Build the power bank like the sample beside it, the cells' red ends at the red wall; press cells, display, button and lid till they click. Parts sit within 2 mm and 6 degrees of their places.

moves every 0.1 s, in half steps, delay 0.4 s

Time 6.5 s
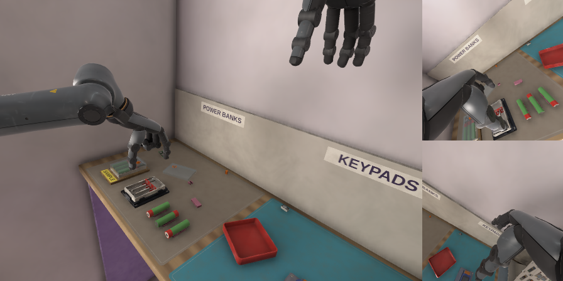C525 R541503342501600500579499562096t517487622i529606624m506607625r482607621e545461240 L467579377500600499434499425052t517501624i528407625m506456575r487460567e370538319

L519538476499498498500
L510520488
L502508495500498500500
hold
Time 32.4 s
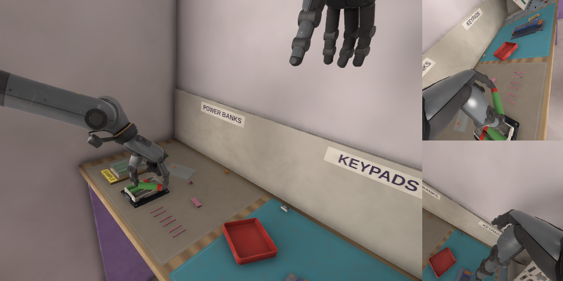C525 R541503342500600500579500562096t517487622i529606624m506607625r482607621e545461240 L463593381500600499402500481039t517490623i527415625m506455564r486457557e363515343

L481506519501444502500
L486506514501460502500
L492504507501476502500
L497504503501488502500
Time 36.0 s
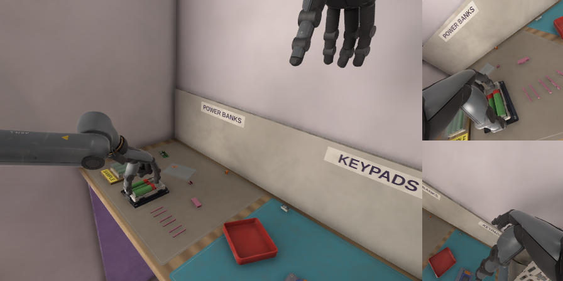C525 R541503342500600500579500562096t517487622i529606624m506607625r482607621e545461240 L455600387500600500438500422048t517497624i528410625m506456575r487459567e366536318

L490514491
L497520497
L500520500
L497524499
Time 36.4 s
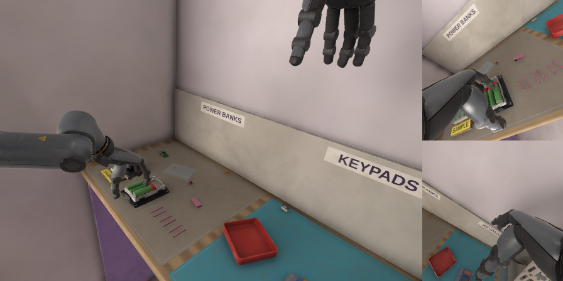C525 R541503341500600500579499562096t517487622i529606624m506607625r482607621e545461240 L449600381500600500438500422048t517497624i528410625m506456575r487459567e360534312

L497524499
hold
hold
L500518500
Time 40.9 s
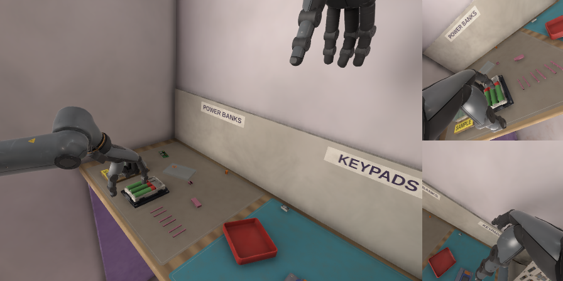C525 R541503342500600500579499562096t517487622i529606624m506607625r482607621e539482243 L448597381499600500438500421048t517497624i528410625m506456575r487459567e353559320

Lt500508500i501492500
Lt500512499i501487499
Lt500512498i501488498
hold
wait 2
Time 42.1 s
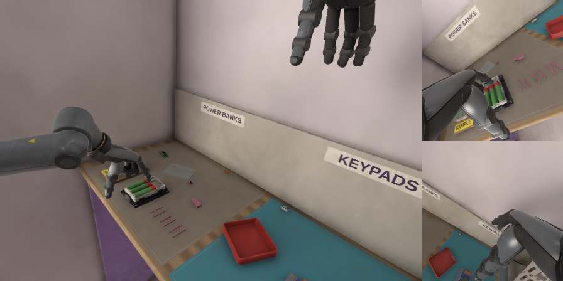C525 R541503342500600500579499562096t517487622i529606624m506607625r482607621e539482243 L448597381499600500438500421070t516512622i529394623m506456575r487459567e353559320

L510488592500450500500t500487485i499510488
L510490600501446502500t500489488i499511486
L510492605503444501500t500497497i500506494
L510496605503442501500t500498500m500500499r500500499
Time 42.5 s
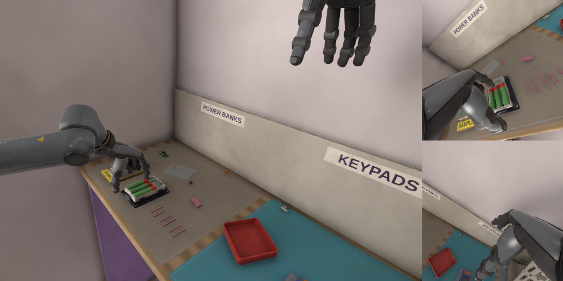C525 R541503342500600500579499562096t517487622i529606624m506607625r482607621e539482243 L449595391500600500455499410042t517493619i527413623m506456575r487459567e360563325

L509502603503442501500t500498499i500500498m500499500r500501500
L509506603503442501500t500498497i500502496m500499500
L509512603503442501500i500502497m500500501
L509518603503444501500t500500499i500501499m500501500
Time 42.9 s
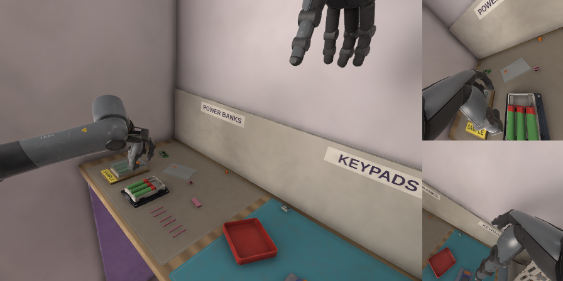C525 R541503342501600500579499562096t517487622i529606624m506607625r482607621e539482243 L451594411500600499490499401029t517485610i527422612m506456575r487459567e377567338

L509522601503446501500t500496499i500505499m500501498r500499498
L508524595502448499500t500499500i500502500m500500499r500499500
L507520580502456499500i500501500
L505516562503466501500i500498500m500500501r500500501
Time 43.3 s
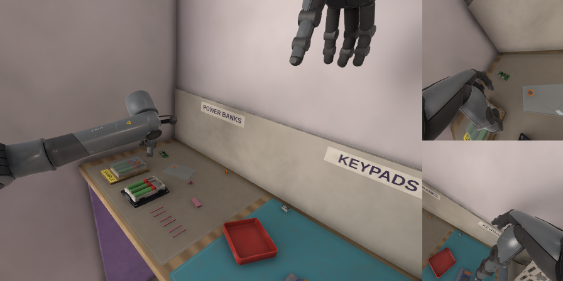C525 R541503342501600500579499562096t517487622i529606624m506607625r482607621e539482243 L453596432499600499532499405026t517483608i527424609m506456575r487460567e399565349

L502510542503476501500t500501500i500499500
L501506525504486501500
R499500498 L500502513
L499502504502498499500
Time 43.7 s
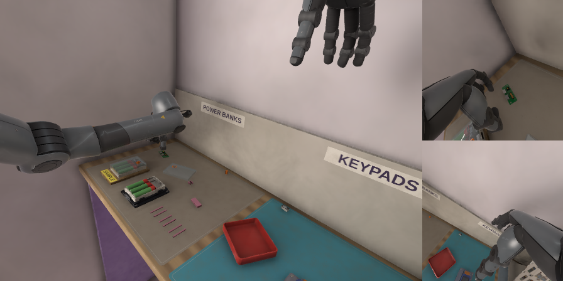C525 R541503342501600500579499562096t517487622i529606624m506607625r482607621e539482242 L455601452500600499565499424024t517481607i526426609m506456574r487459566e421554357

L498500501
hold
hold
L499514498
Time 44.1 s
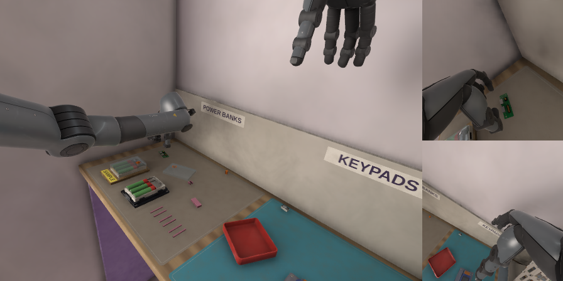C525 R541503342500600500579499562096t517487622i529606624m506607625r482607621e539482242 L455601456499600500570501429024t517482607i527425609m506456575r487459566e427550359

L499528498
L499538498
L499540498
L499536498
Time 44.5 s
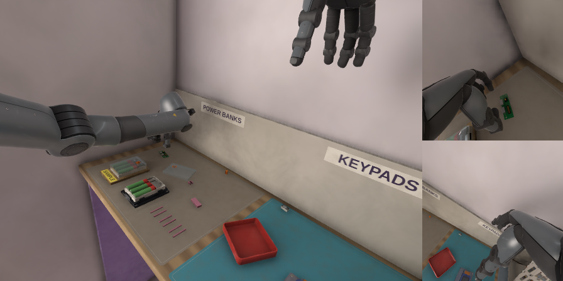C525 R541503342500600500579499562096t517487622i529606624m506607625r482607621e539482242 L455602456500600500570501429024t517482607i527425609m506456575r487459566e427550359

L500528500
L500522500
L499516498
L500508500
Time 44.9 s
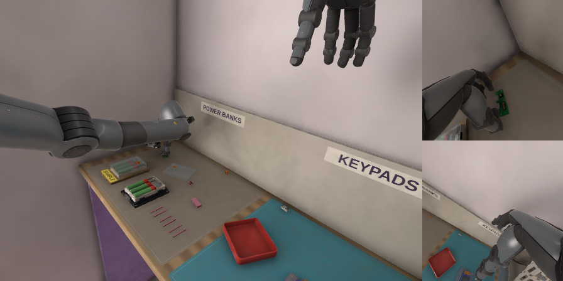C525 R541503342500600500579499562096t517487622i529606624m506607625r482607621e539482242 L455611456500600500570500429024t517482607i527425609m506456575r487459566e430550357

hold
L499508498t500501501i500499501
hold
hold
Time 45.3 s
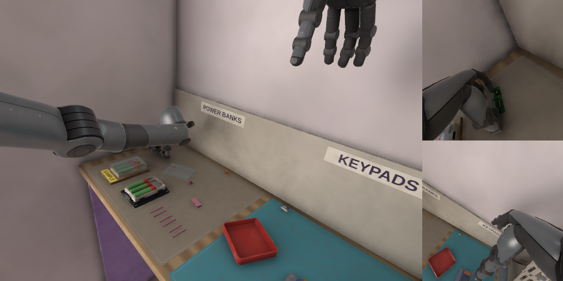C525 R541503341500600500579499562096t517487622i529606624m506607625r482607621e539482242 L455613456500600501570501429024t517482607i527426608m506456575r487459566e433549357

L499504498498500501500
L499500498t500498501i500502501
L498498501t500496500i500504500
L498496501t500495500i500505500
Li500505500
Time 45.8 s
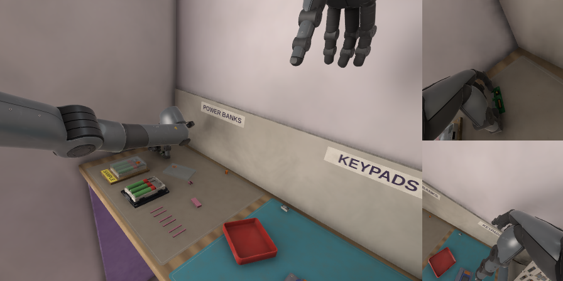C525 R541503341500600500579499562096t517487622i529606624m506607625r482607621e539482242 L455613456500600501570501429024t517482607i527425608m506456575r487459566e433549357

L499496498i500505500
Lt500498500i500505500
L500498500t500498500i500505500
Lt500500499i500501499
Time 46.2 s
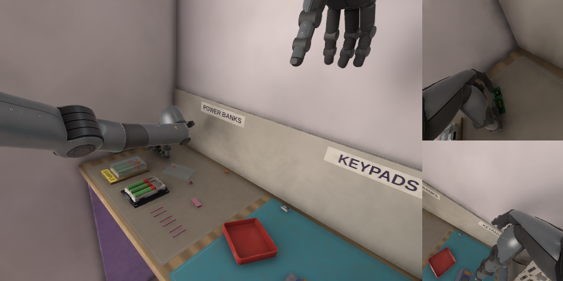C525 R541503342500600500579500562096t517487622i529606624m506607625r482607621e539482242 L455613456499600500570500429019t517478608i526430609m506456575r487459566e432549357

Lt500498499i500502499m500500498r500500498
Lm500500497r500500497
Lt501495499i500505499
Lm500500497r500500497
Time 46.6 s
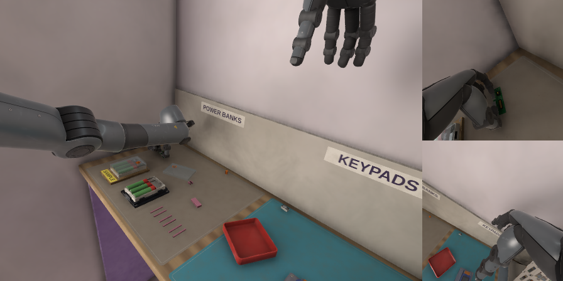C525 R541503342500600500579499562096t517487622i529606624m506607625r482607621e539482242 L455612455499600500570501429016t517477608i526434609m506456575r487459566e432549357

Lt500494498i499507497m500500497r500500497
L500500500i499508497m500500497
L500494500m500500497r500500497
L500484500
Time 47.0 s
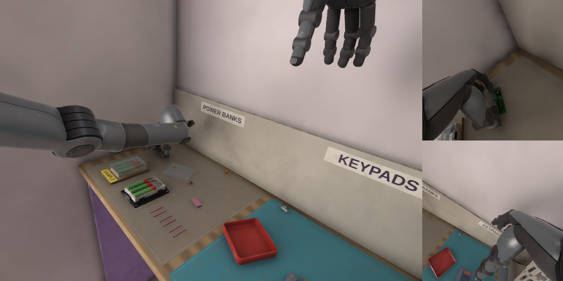C525 R541503342500600500579499562096t517487622i529606624m506607625r482607621e539482242 L455612455499600500570501429015t517476608i526433609m506456572r487459564e432549357

L500466500t501494498m500500497r500499497
L499452498500502500500
L501446491500514500500m500500497r500499498e448518504
L504448482500528500500
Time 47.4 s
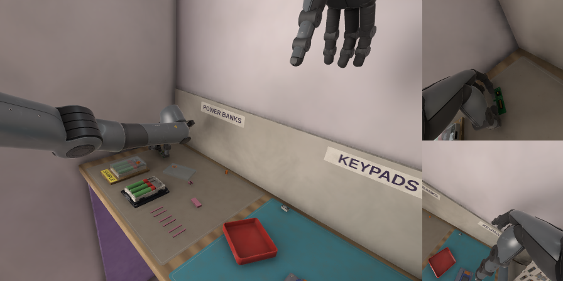C525 R541503342500600500579500562096t517487622i529606624m506607625r482607621e539482242 L455611456499600500570500429015t517476608i526433610m506456568r487459560e431550357

L504466469498546501500
L505482462497562499500m500499499r500499499
L506490457499568498500
L507490455499570498500
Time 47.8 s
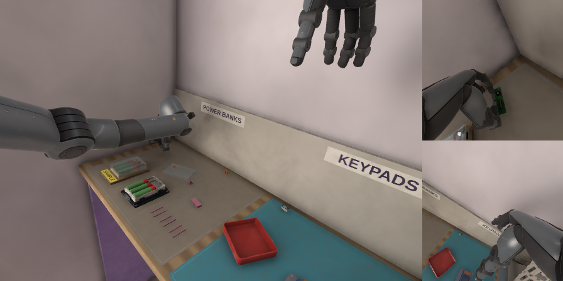C525 R542503342500600500579500562096t517487622i529606624m506607625r482607621e539482242 L456601454499600501565501424015t517476608i526433609m506456565r487458558e421554358

L509492454498570501500e417508481
L510492456498570501500
L510492456497570499500
L508492457499570498500
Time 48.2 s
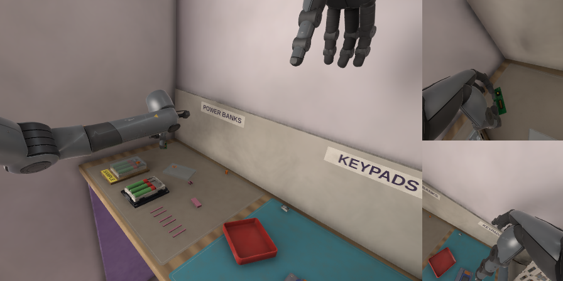C525 R541503342500600500579500562096t517487622i529606624m506607625r482607621e539482243 L457597446499600500526501403015t517476608i526433609m506455564r486457557e401561353

L509494459499570498500
L509496459497570499500
L508498457497570499500
L508502457499570498500
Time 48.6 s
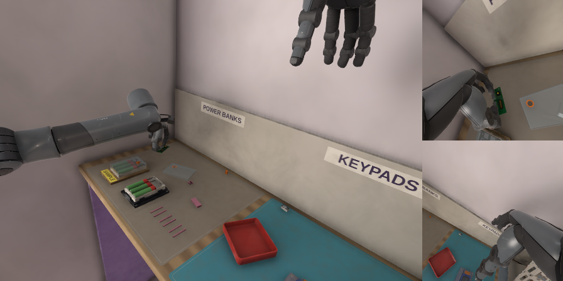C525 R541503342500600500579500562096t517487622i529606624m506607625r482607621e539482242 L459595436499600500468500405016t517476608i526433609m506455564r486457556e386560350

L509504459497570499500
L507506459497568499500
L507508459497568499500
L507508459497570499500
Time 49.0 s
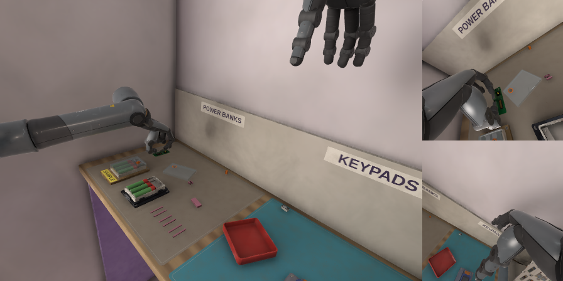C525 R541503342500600500579500562096t517487622i529606623m506607625r482607621e539482242 L460595428498600501430499429016t517476608i526433609m506455564r486457556e377556349

L509508459497570499500
L509508459497570499500
L508510457497570499500
L509508459497568499500
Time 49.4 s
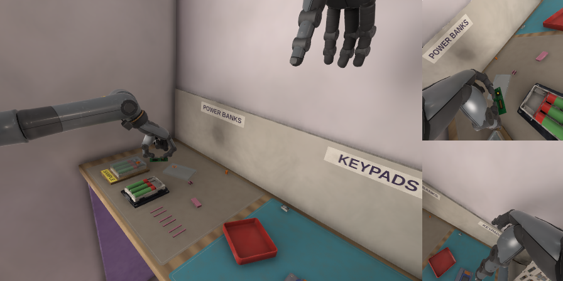C525 R541503342500600500579499562096t517487622i529606624m506607625r482607621e539482242 L462596418498600501404499473016t517476608i526433609m506455564r486457556e376552351

L508508463497562499500
L506506468498552501500
L505504477498536501500
L503502486500522500500
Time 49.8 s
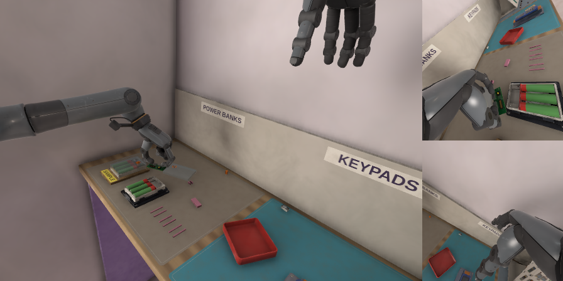C525 R541503342500600500579499562096t517487622i529606624m506607625r482607621e539482242 L463598409499600501403499524016t517476608i526433609m506455564r486457556e380550354

L500502494500512500500
L499500498
hold
hold
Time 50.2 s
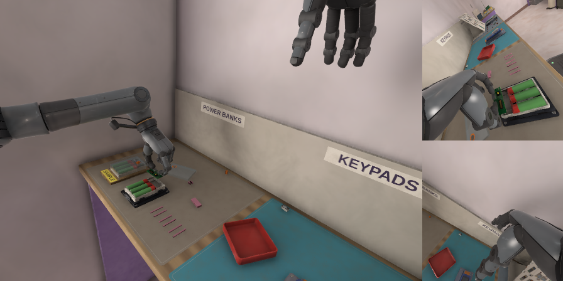C525 R541503342500600500579499562096t517487622i529606624m506607625r482607621e539482242 L465600403499600500417499555016t517476608i526433609m506455564r486457556e385550356

hold
L499514498500498500500
L501528497
L501532497500498500500
L502524499
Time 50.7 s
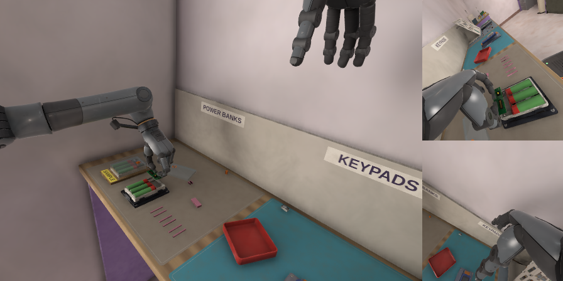C525 R541503342500600500579499562096t517487622i529606624m506607625r482607621e539482242 L465600403499600500419499558016t517476608i526433609m506455564r486457556e385550357

L500520500
L500516500t501495498i500506498
Lt500498499i500502499
Lt500501500i500499500
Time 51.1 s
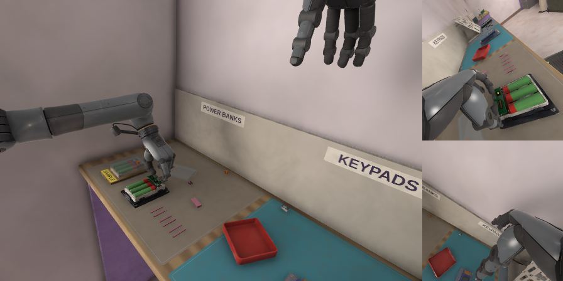C525 R541503342500600500579500562096t517487622i529606624m506607625r482607621e539482242 L465606402499600500418499557016t517476608i526433609m506455564r486457556e386552356

Lt500502500
Lt500503500i500498500
Li500495500m500501504r500501503
Li500496500m500500506r500502506
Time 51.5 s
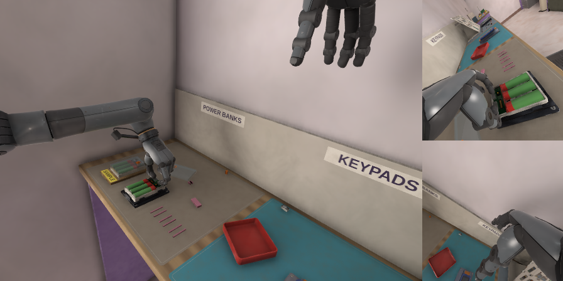C525 R541503342500600500579499562096t517487622i529606624m506607625r482607621e539482242 L465608402499600500418499557016t517476608i526433610m506455564r486457556e387553355

Lm500500506r500503507
Lm500500506r500501506
Li500500499m500500505r500500504
Lr500500503
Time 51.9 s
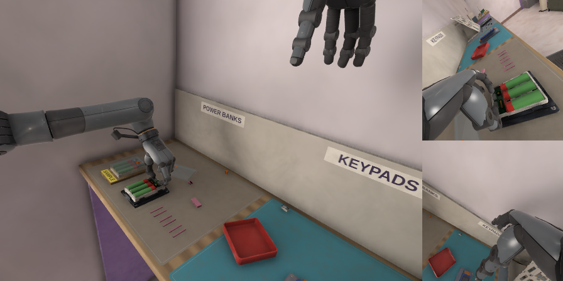C525 R541503342500600500579499562096t517487622i529606624m506607625r482607621e539482242 L465608402499600500418499557020t517479608i526429610m506456567r487458559e387553355

Lm500500502
Lt500499499
hold
L500492500m500500501
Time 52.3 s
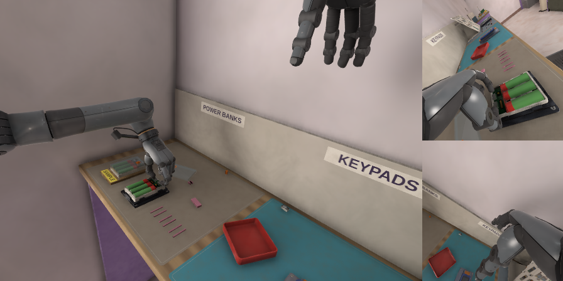C525 R541503342500600500579499562096t517487622i529606624m506607625r482607621e539482242 L465608402499600500418499557021t517479608i526429609m506456574r487460566e387553355

L500482500
L502464499
L508452497t500498500i500502500
L531458491502500495500m500500499
L559472485507502491500m500501500
L582482479509502490500i500501500m500500499
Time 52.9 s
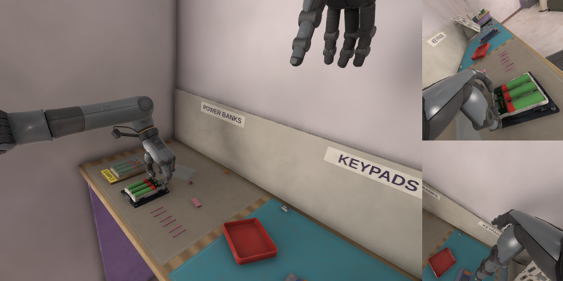C525 R541503342500600500579500562096t517487622i529606624m506607625r482607621e539482242 L465605402499600500418499557020t517478607i526429609m506456575r487460566e386552356

L596484476511504490500t501497499i500503499m500500498r500500498
L601486472512504487500t500501500i500501500m500499500r500500501
L599488475512504485500t500501500m500500501r500500501
L599490475512502485500i500499501
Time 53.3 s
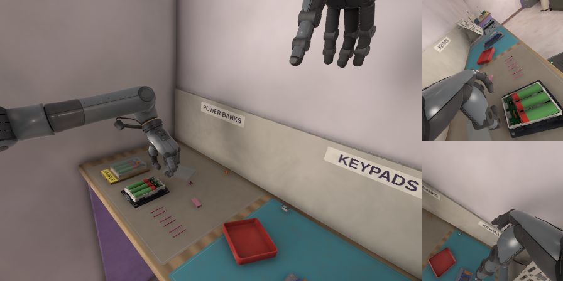C525 R541503342501600500579499562096t517487622i529606624m506607625r482607621e539482243 L476597400504600505418501558016t517477607i526431609m506456575r487460566e389552357

L599494475512502487500
L599498473512504487500
L599502475512504485500
L599504475512502485500
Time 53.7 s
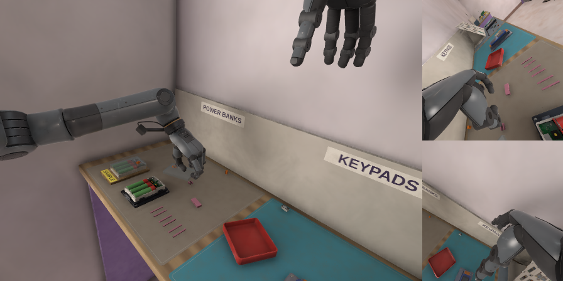C525 R541503342500600500579499562096t517487622i529606623m506607625r482607621e539482242 L495594395512599512420503560016t517477607i526432608m506456575r487460567e401555357

L599508475512502485500
L599514475512504485500
L599516475512504485500
L598518476512502485500
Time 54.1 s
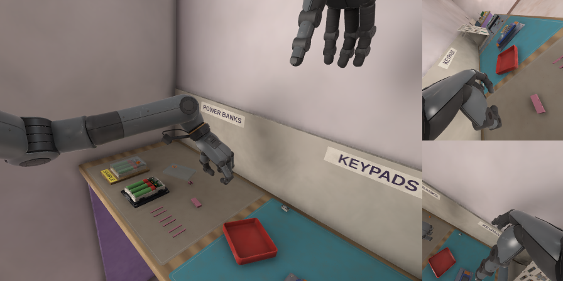C525 R541503342500600500579499562096t517487622i529606624m506607625r482607621e539482242 L517594390522596520422505562016t517477607i526431609m506456575r487460567e414557356

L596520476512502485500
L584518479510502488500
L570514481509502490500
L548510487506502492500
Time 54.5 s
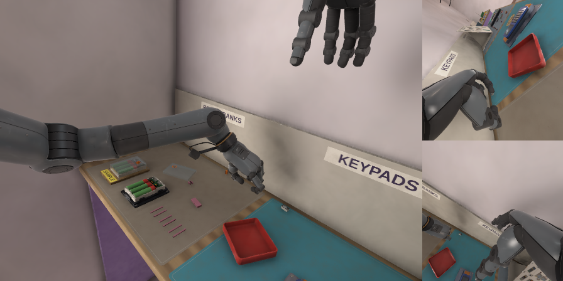C525 R541503342501600500579499562096t517487622i529606624m506607625r482607621e539482242 L539596385532591526424508565016t517477607i526431609m506456575r487460567e429558352

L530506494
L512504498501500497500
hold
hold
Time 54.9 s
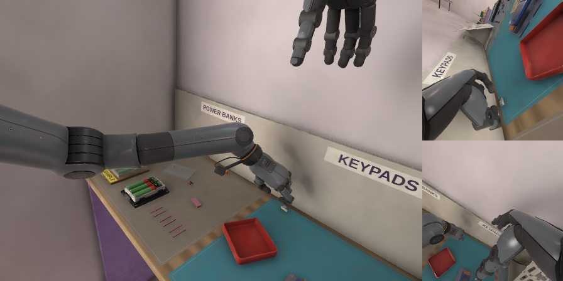C525 R542503342500600500579499562096t517487622i529606624m506607625r482607621e539482242 L558600380541586532426510567017t517477607i526431609m506456575r487460567e441556348

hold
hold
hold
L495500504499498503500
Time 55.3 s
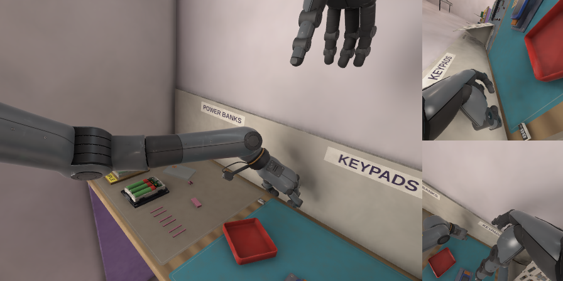C525 R541503342500600500579499562096t517487622i529606624m506607625r482607621e539482242 L559600380541585532427510567017t517477607i526431609m506456575r487460567e442556347

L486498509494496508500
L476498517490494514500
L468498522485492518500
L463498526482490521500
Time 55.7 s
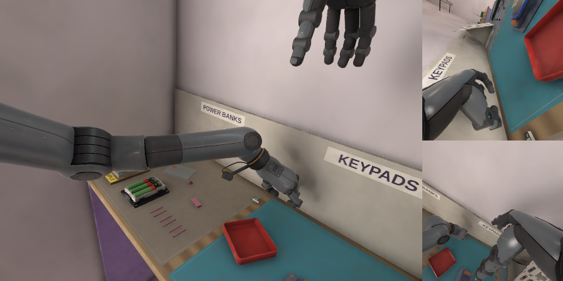C525 R541503342500600500579500562096t517487622i529606624m506607625r482607621e539482242 L559600380541585532426510567017t517477607i526431609m506456575r487460567e442556347

L461498529480490522500
L466500525481492519500
L473498520486494515500
L481500513491496512500
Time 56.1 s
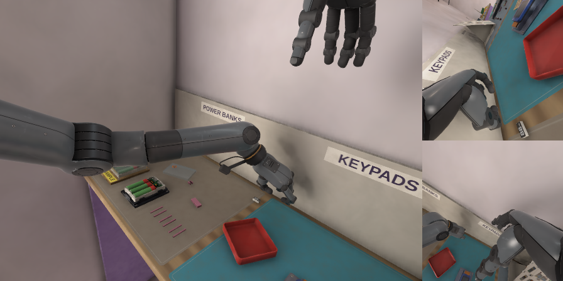C525 R541503342500600500579499562096t517487622i529606624m506607625r482607621e539482242 L553600384530592527422508562017t517477607i526431609m506456575r487460567e443553350

L488498508494496506500
L494500502
hold
hold
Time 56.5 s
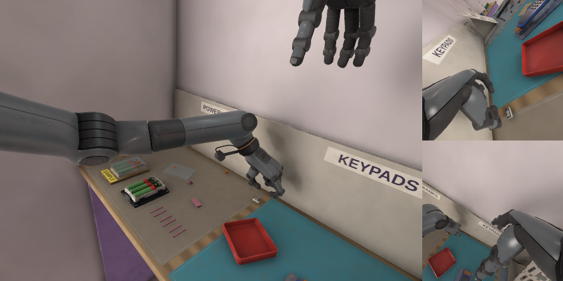C525 R541503342500600500579499562096t517487622i529606624m506607625r482607621e539482242 L546600389516597516418504557017t517477607i526431609m506456575r487460567e445549351

hold
hold
L499514503
L496530508
L497540510500498500500
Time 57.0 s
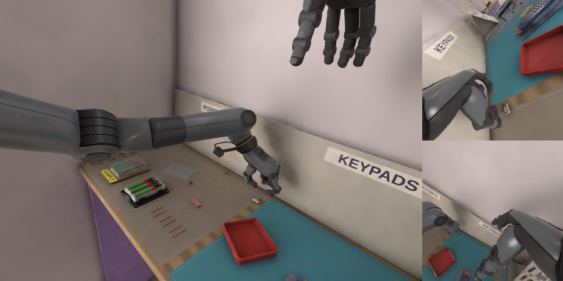C525 R541503342500600500579499562096t517487622i529606624m506607625r482607621e539482242 L545600389514598515417504556017t517477607i526431609m506456575r487460567e445548352

L498542511
L498538507500498500500
L499528503
L498522501
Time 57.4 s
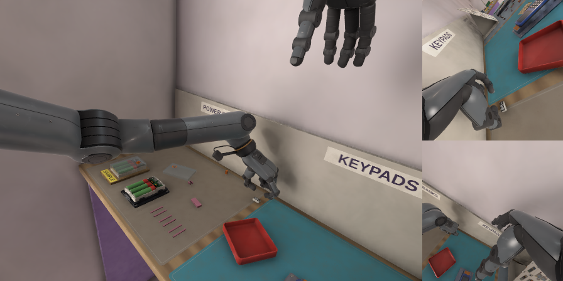C525 R541503342500600500579499562096t517487622i529606624m506607625r482607621e539482242 L545606390514598515417504555017t517477607i526431609m506456575r487460567e446548350

L500518500
L500510500
Lt500500501i500499501
Li500498501
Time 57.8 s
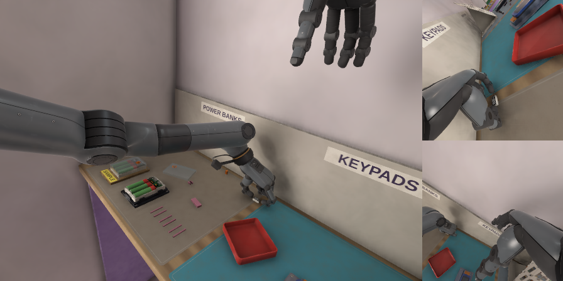C525 R541503342500600500579499562096t517487622i529606624m506607625r482607621e539482242 L544613391514598515416504555017t517477607i526431609m506456575r487460567e450548349

hold
Lt500500501
L500504500
L500498500t500498501i500501501
L501494502t500495500i500504500
L501490502
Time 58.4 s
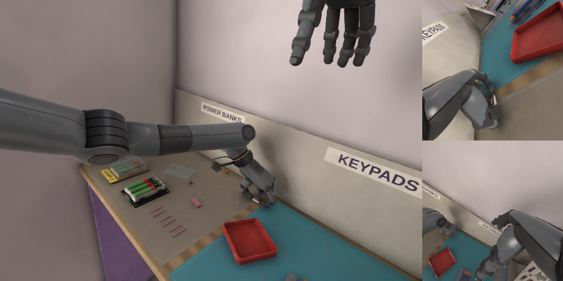C525 R541503341501600500579499562096t517487622i529606624m506607625r482607621e539482242 L544613391514598515416504555016t517476607i526432608m506456575r487460567e450547348

Li500505500
Lt500498500i500505500
Li500505500
Lt500498500i500505500
